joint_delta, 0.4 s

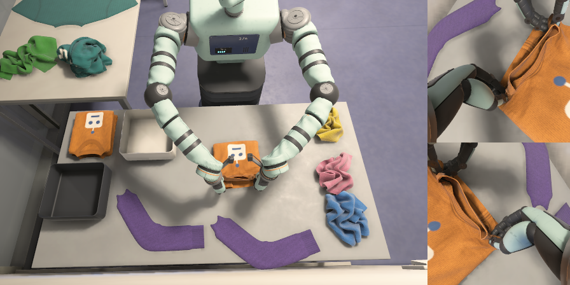R joints 103 32 -102 57 132 -71 50, 609 -71 795, -54 0 -84, 82 22 -52, 2, tips 14 35 103, 18 49 104, 4 49 105. L joints 95 35 -85 61 119 -81 58, 602 77 794, -54 0 -84, -83 20 52, 0, tips 14 -37 102, 18 -48 105, 4 -50 104. Torso joints 165. Base. Camera 912 -72 1797, -42 -2 -91, 2 100 -3

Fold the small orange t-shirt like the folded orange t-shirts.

R508514488537440561516522t499487501i500508500m500507501 L509515478536447560511523t499514502i500492501m500493502 B500500500
